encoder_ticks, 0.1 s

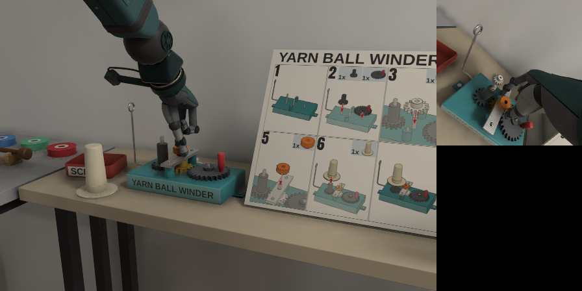R joints 13 30 101 11 0, 654 -126 824, 0 0 -100, 97 -23 0, 9, tips -3 29 125, 32 62 125, 7 44 72. Torso joints 479. Base. Camera -150 -388 1062, 94 22 -27, 22 -97 -2
2201,2395,3200,2176,2045,9,-3,29,125,32,62,125,7,44,72,479,0,0,2048

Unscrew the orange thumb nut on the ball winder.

2201,2395,3200,2176,2044,21,14,21,125,16,70,125,7,44,72,479,0,0,2048
